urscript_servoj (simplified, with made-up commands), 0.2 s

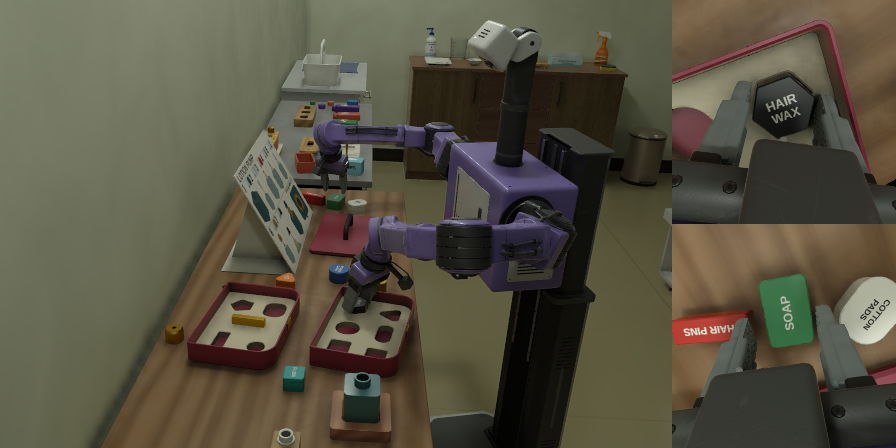R joints 108 105 73 102 -68 -127 161, 324 -637 850, -17 -30 -94, -86 51 0, 51. L joints 110 37 63 128 -82 -61 54, 396 31 818, 20 -28 -94, -82 -57 0, 52. Torso joints 644. Base. Camera 724 1369 1617, -18 -90 -40, -98 19 3
right: servoj([1.8922, 1.8350, 1.2793, 1.7859, -1.1794, -2.2079, 2.8142])
right: rq_move(118)
left: servoj([1.9229, 0.6477, 1.0987, 2.2360, -1.4381, -1.0695, 0.9421])
left: rq_move(113)
set_torso([0.644])
set_base([0.000, 0.000, 0.0000])

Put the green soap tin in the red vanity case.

right: servoj([1.8864, 1.8319, 1.2479, 1.7706, -1.2065, -2.1600, 2.7936])
left: servoj([1.9655, 0.6566, 1.1160, 2.2392, -1.3606, -1.0974, 0.9292])
set_base([0.000, 0.000, -0.0002])
